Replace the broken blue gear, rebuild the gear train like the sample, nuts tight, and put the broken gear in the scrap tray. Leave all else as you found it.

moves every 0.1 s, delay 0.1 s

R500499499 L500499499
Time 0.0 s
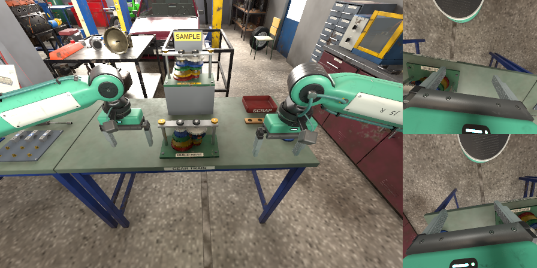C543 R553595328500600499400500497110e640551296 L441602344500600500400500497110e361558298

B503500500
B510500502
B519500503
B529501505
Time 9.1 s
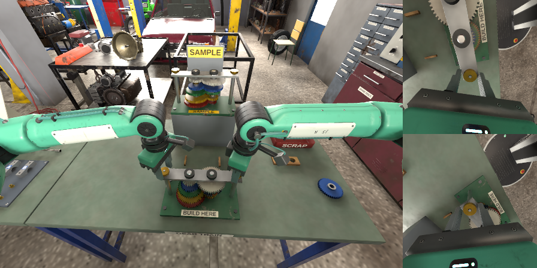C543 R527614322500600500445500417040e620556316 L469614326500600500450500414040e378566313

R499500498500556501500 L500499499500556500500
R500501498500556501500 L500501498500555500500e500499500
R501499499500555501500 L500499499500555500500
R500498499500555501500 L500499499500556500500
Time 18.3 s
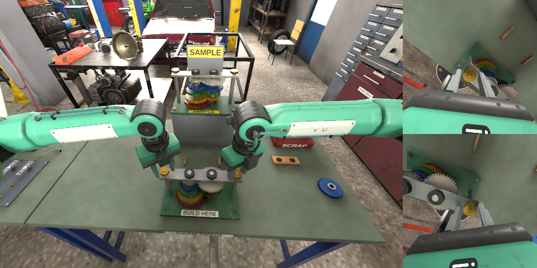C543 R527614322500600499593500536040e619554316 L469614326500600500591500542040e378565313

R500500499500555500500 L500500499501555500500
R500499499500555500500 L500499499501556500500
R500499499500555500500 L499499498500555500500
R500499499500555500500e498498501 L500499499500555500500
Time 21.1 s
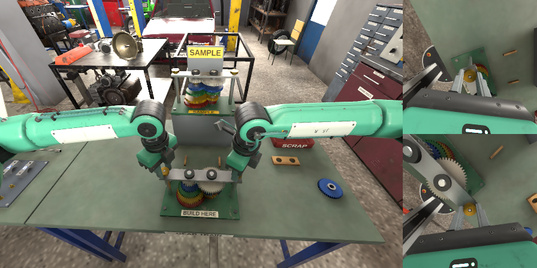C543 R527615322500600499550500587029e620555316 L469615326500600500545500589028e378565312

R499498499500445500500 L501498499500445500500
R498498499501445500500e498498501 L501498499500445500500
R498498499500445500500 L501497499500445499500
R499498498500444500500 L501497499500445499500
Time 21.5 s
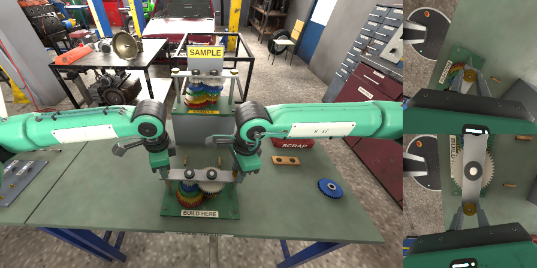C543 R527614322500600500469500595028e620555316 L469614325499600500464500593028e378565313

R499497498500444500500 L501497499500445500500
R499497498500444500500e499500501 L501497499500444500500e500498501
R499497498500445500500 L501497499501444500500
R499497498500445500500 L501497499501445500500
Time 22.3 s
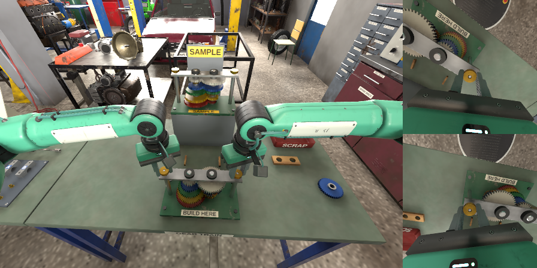C543 R527614322500600500408500460028e620556316 L469614325500600499411499455028e378566312

R500497498500445499500 L500496499500444500500
R500497498501449499500 L500496499501448500500
R500497498501468500500e499497500 L500496499501468500500
R500497498500488500500 L500496499500489500500
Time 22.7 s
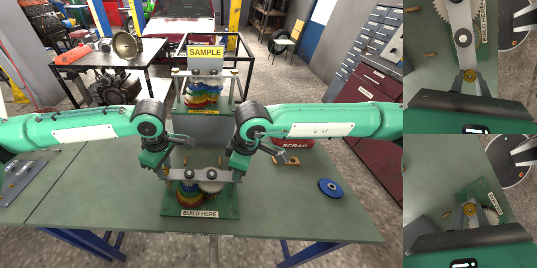C543 R527614321500600499466499406028e620557316 L469614325500600500472500404028e378566312

hold
hold
R500497498500500500512 L500496499501500500512
hold
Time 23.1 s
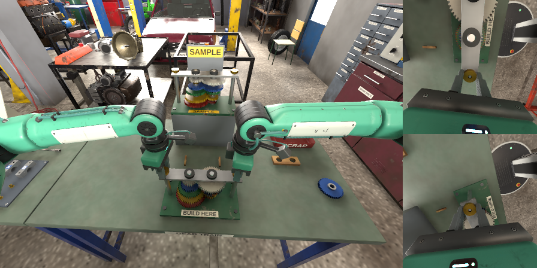C543 R527614321500600499476499403028e620556316 L469614325500600499481499402028e378566312

L500497499500500500500
hold
R500500500500504500500 L500501499500504500500
R500500500500524500500 L500500499500523500500
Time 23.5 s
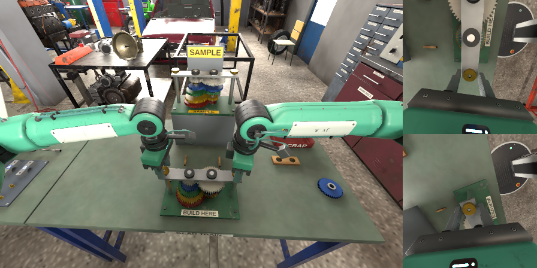C543 R527613322500600499476499403040e620556316 L469613326500600500482500402040e378566313

R500499499500544500500 L500499498500544500500
R500499499500553500500 L500499498500554500500e500497500
R500499499500555500500 L500499499500555500500
R500500499500555500500 L500499499500555500500
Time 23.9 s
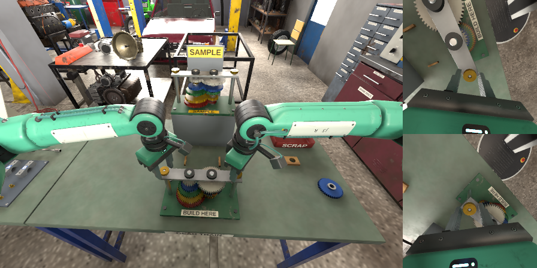C543 R527614322500600500429500430040e620556316 L469613325500600500433500426040e378566313

R500500499500555501500e501499499 L500500499500555500500
R500499499500556501500 L500500499501555500500e500499500
R500498498500556500500 L500499499501555500500
R500499498500555500500 L499498499500555500500
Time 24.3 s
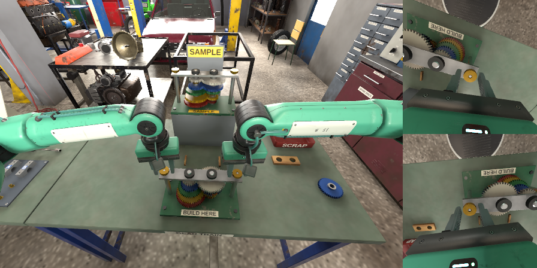C543 R527614322500600500400500506040e620555316 L469614325500600500400500500040e378565313

R500501499500555501500 L499500499500556501500
R500500500500555501500 L500500499500555500500e502497501
R500499499500555500500e498498501 L501499499500555500500
R500498499500555500500 L500498499501555500500
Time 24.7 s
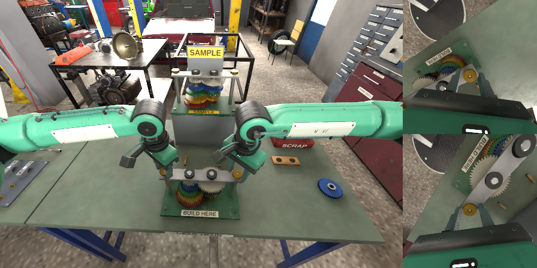C543 R527614322500600499437500578040e620556316 L469614325500600499433500574040e378565313

R499499499500555501500 L500500498500555500500
R500500498500555501500e501499499 L500501498500555500500
R500499499500555500500 L500499500500556500500
R500499499500555500500 L499499499501556500500
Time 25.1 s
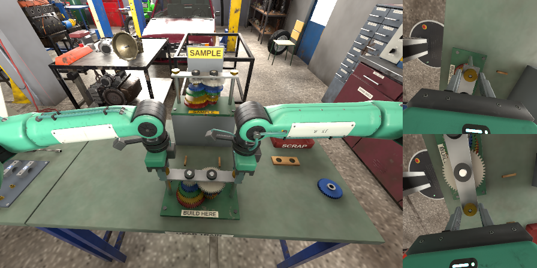C543 R527614322500600499515501599040e620555316 L469614325500600499510501600040e378565313

R500500499500555500500 L500499499501555500500
R500500499500555500500e500497500 L500499499500555500500
R500499499500556500500 L500499499500555500500e500498500
R500499499500556500500 L500499499500555500500
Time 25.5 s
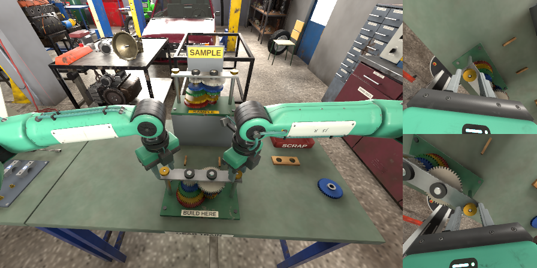C543 R527614322500600499583500555040e620554316 L469614326500600500581500559040e378565313

R500499499501555500500 L500499499501555500500
R500500498500555501500 L500501499501555500500
R500499499500555501500 L500500499500555500500e499498500
R500500499500555500500 L500499499500555500500
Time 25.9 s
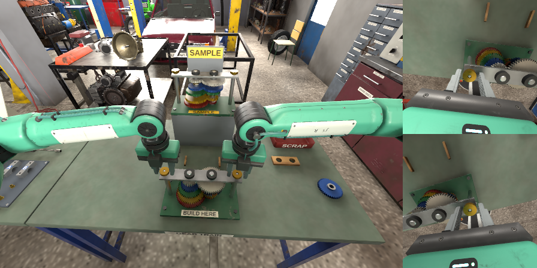C543 R527614322500600500597500475040e620554316 L469614326500600500598500480040e378565313

R500499499500555500500e497497501 L500499499500555500500
R499499499500555500500 L500499499500555500500
R499499499500552501500 L500500499500552500500
R500500499500532501500 L500500499500532500500
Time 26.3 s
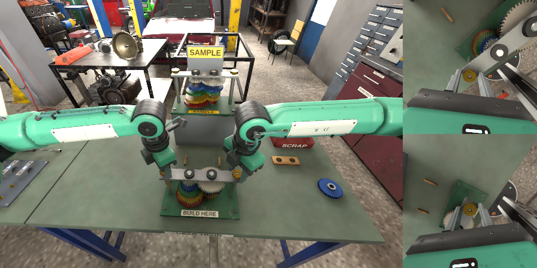C543 R527614322500600500546500411040e619553316 L469614326500600500551500414040e378564313

R501500499500511500500 L500499499500511500500
hold
R500499499500500500460 L500499499500500500460
hold
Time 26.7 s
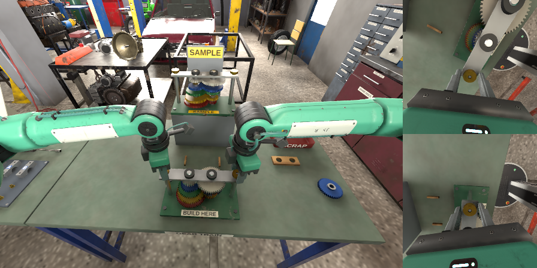C543 R527615322500600500519500402040e620554316 L469614326500600500525500403040e378565313

hold
hold
R500499499500496500500 L500499499500496500500
R500499499500477500500 L500499499500477500500
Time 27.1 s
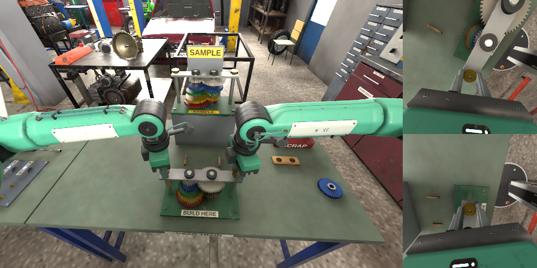C543 R527614322500600500519500402029e620554316 L469614326500600500525500403029e378565313

R500499499500456499500e499499501 L500499499500456500500e499498500
R500499499500446499500 L500499498500446500500
R500498499500445500500 L500499498500445500500
R500498499500445500500e500501500 L500499498500445500500
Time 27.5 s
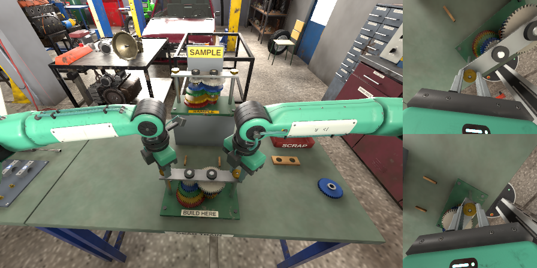C543 R527614322500600500568500426029e620553316 L469614326500600500572500430029e378564313

R499498499501445499500 L500499498500445500500
R499498499501445499500 L500499498500445500500
R499498499500444500500 L500498498500445500500
R499498499500444500500e500500500 L501498498500445500500e501499501
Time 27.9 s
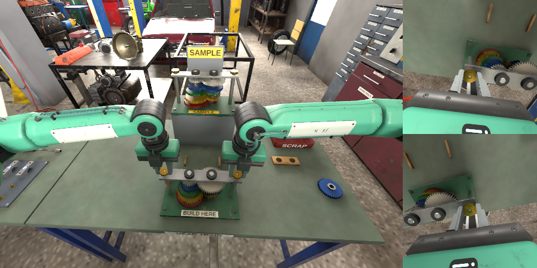C543 R527615322500600500600500500029e619554316 L469614326500600500600500506029e377565312

R499498499500445500500 L501498498500444500500
R499498499500445500500 L501498498500445500500
R499498499501445500500 L501498498500445500500
R499498499501445500500e499499501 L501498498500445500500e502499502
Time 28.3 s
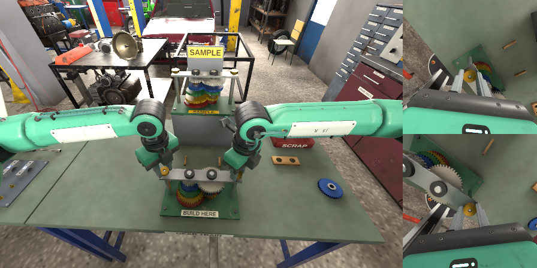C543 R527614322500600499567501575029e620555316 L469614326500600500562500578029e377565312

R499497499500444500500 L501498498500445500500
R499497499500444500500 L501498499500445500500
R499497499501445500500 L501498499500445499500
R499497499501445500500e499499501 L501498499500444499500e499500500
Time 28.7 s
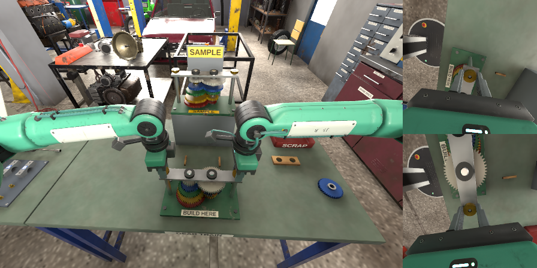C543 R527614322500600499489501599029e620555316 L469614325499600500484500599029e378565313

R499497499500445500500 L501497499500444500500
R499497499500444500500 L501497499500445500500
R500497499500445500500 L501497499500445499500
R500497499501445499500e499499501 L501497499501445499500e500499500
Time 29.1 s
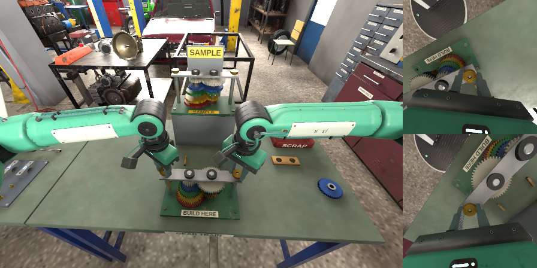C543 R527614322500600499419500559029e620556316 L469614325499600499416500554029e378565313

R499497499501445499500 L501497499501445500500
R499497499500445500500 L501497499500445500500
R499497499500444500500e501501500 L500497499500444500500
R499496499500444500500 L500497499501444500500
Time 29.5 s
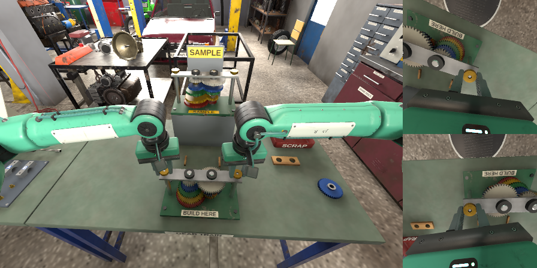C543 R527614322500600500402500480029e620557316 L469614325500600499403499475029e378566313

R499496499501445499500 L500497499501445500500e499498500
R499496499501445500500 L500496499500445500500
R499496499500448500500e500498500 L500496499500448500500
R499496499500467500500 L500496499501467500500
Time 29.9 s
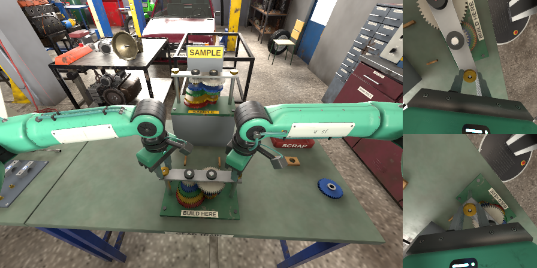C543 R527614321500600499449500414029e620557316 L469614325500600499454499411028e378566312

hold
hold
hold
R499496499501500500512 L500497499500500500512
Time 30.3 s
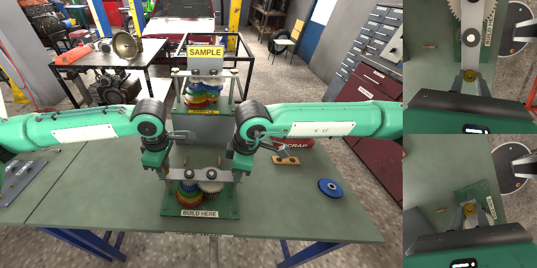C543 R527614321500600499476499403028e620556316 L469613325500600500481500402028e378566313

hold
R500498498
hold
R501500499500513500500 L500500499500512500500
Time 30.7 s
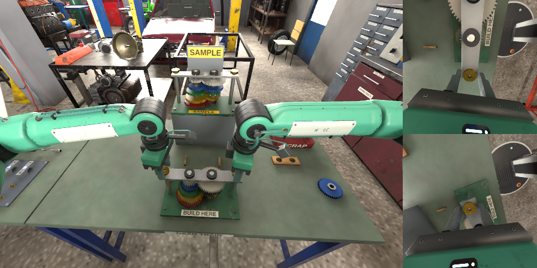C543 R527613322500600500477500403040e620556316 L469613326500600500481500402040e378565313

R500499499500535500500 L500500499500535500500
R500499499500550501500 L499499499500550500500e500498500
R500500499500555501500e499500500 L499499499500555500500
R500500499500555500500 L500499499500555500500
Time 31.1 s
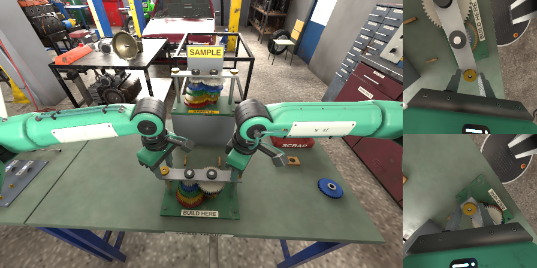C543 R527613322500600500437500423040e620556316 L469613326500600500441500419040e378565313

R500499499500555500500 L500500498500555500500
R500500499500555501500e501499499 L500500498500555500500
R500499499500555501500 L500499499500555500500e499501500
R500499498500555501500 L500499499500555500500
